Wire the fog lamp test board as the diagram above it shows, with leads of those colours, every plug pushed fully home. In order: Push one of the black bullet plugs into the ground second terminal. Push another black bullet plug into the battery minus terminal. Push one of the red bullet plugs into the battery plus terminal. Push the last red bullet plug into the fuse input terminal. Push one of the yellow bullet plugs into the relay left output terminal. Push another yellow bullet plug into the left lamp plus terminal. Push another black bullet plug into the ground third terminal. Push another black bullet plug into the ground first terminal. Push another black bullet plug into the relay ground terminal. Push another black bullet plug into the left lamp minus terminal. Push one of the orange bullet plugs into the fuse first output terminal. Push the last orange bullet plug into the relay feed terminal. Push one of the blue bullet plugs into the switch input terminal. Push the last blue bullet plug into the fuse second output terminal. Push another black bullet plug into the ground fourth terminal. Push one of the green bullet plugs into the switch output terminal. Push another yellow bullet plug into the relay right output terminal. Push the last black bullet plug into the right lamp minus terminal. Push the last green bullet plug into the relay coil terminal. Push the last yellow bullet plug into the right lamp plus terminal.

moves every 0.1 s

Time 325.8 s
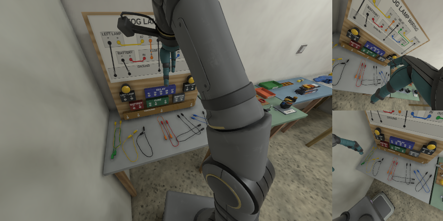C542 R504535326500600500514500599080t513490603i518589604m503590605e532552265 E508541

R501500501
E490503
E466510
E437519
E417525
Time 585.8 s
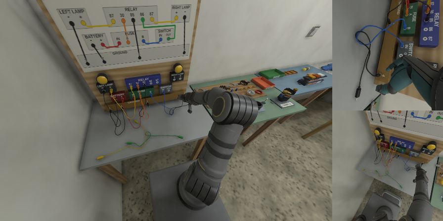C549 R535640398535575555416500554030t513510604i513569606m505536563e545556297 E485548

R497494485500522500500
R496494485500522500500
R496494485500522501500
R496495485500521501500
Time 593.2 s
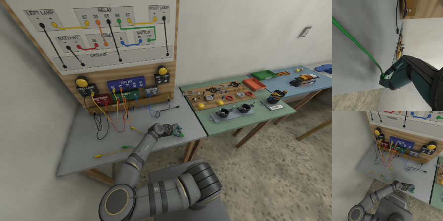C549 R525658338566572480529500596003t513525604i514546606m505537555e469603248 E485548

hold
hold
hold
hold
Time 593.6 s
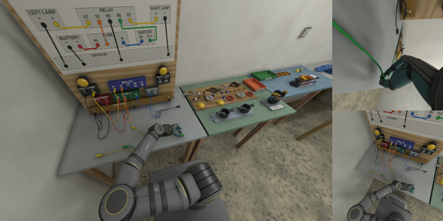C549 R526658338566572480529500596003t513525604i514546606m505537555e470602248 E485548

hold
R506498503500502501500
R512496507500503501500
R521492513500505502500
R526488520501504502500
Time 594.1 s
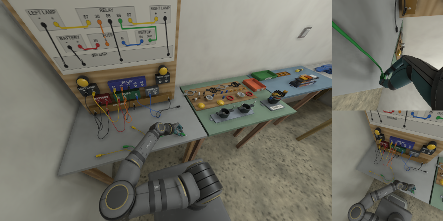C549 R528657339565573478532500595003t513525604i514546606m505537555e469601252 E485548

R523483532501498503500
R516479542501490502500
R507477548501482502500
R500477549501477502500
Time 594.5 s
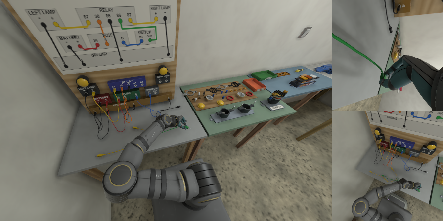C549 R534652351564575483525500597003t513525604i514546606m505537555e469593264 E485548

R495478548501475502500t502508498i501493497
R491478547500474502500t502509498i501491497m500500499
R488479545500474502500t502510497i502490496
R485480544500474503500t502512497i502489496m500500498
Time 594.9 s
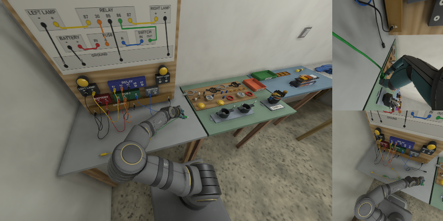C549 R532645366565576501498501600003t514526604i514546606m505537554e477578272 E485548

R482480542500474504500t501510497i501490496
R478480541500474505500t501511497i501489496
R474480539499475506500t501512496
R469481537499475507500t501513496i502488495
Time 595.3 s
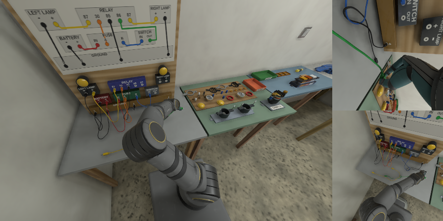C549 R525639380559579517470501595003t514526604i514546606m505537553e491563280 E485548

R465482534498475508500
R462482531497475508500i502487495
R462483526497475507500
R463486522497475505500
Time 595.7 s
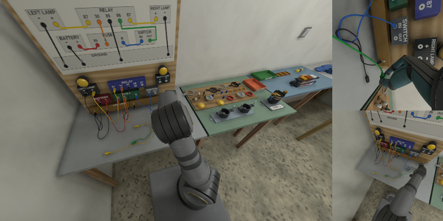C549 R513634390546584529446501584003t514526604i514546606m505537553e508555288 E485548

R467489517499474503500
R471492513499474502500
R475495509501474501500
R478497506501474500500e532501515
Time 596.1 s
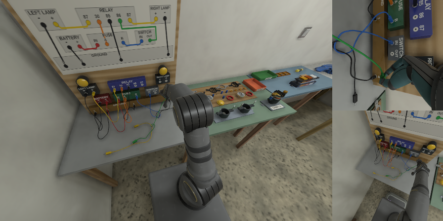C549 R503632395535585539425501566003t514526604i514546606m505537553e520554293 E485548

R481499504503474499500e530503514
R483500502503473499500
R486501501504474499500t501511497i502489496
R488501500505474499500t501509498i502490497
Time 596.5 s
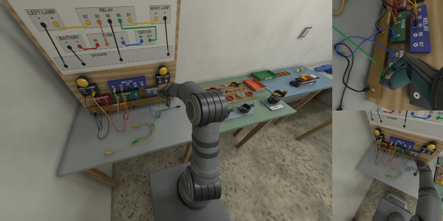C549 R497631397524583550409500542003t514526604i514546606m505537553e529555297 E485548

R489502499506474499500t501508498i502491497
R489502499507474499500t500505499i501494498
R490502499507474499500m500500501
R490502500506474500500m500500502
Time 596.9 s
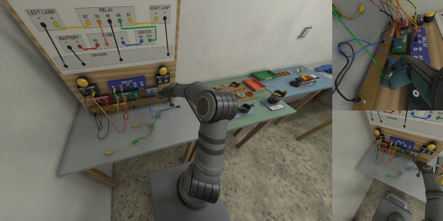C549 R493632397509579560401500515003t514526605i514546606m505537553e538557301 E485548

R490502501506475500500t501506498
R489503503506475500500
R489503508505477501500
R489504512503479501500
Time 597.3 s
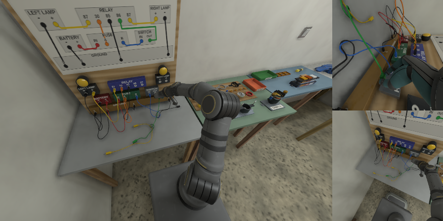C549 R489633398492575566401500488003t514526604i514546606m505537555e543562306 E485548

R490503514501484501500
R492503514500490500500t500507499i501493498
R495502510t500506499
hold
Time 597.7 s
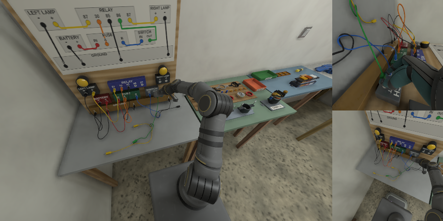C549 R485634402482574564403500474003t514526604i514546606m505537555e542567312 E485548

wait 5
R500499499
hold
hold
hold
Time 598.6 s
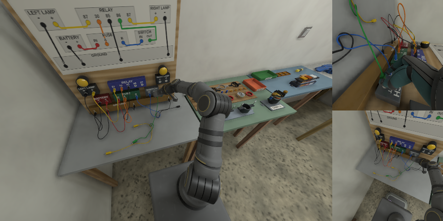C549 R485634402482574564403500474003t514526605i514546606m505537555e542567312 E485548

R500500500
R498500501
R496500502
R494500503
R495500504
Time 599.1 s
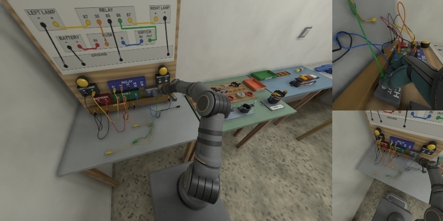C549 R484634402482574564403500474003t514526605i514546606m505537555e542568313 E485548

R496500505
R498499506
R499499507
R500499506
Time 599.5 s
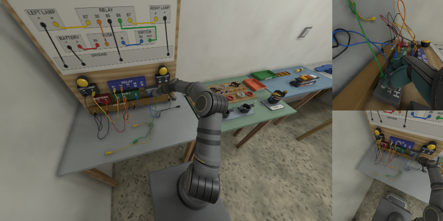C549 R483634404482575564403500474003t514526605i514546606m505537555e541569314 E485548

hold
Rt499507498
R500500500t499509498i501491497
Rm500500499
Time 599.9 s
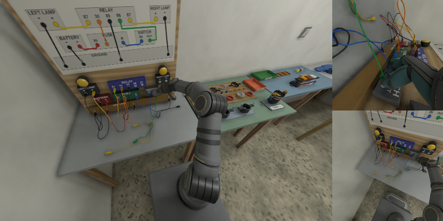C549 R483634405482575564403500474003t514526604i514546606m505537555e540569315 E485548

hold
hold
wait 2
R500500504t499511496i502488495m500500499
R500500508t500519493i504480491
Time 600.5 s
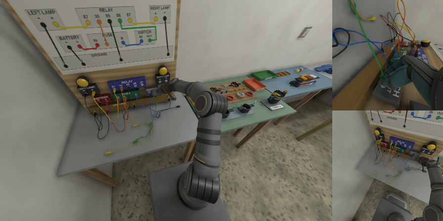C549 R483634405482574564403500474003t514526605i514546606m505537554e540569315 E485548

R500500511t502527488i506473485
R500501512t502528487i506472484
R500501512
R502501511t501527487i506471483
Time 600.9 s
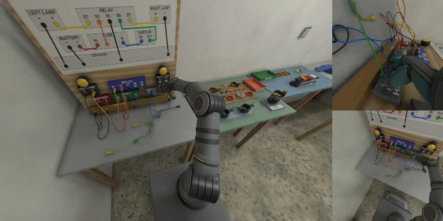C549 R483634407482575564404500473001t515528604i514546606m505537553e539571317 E485548

R502501512
R503502513
R503502514
R504502515
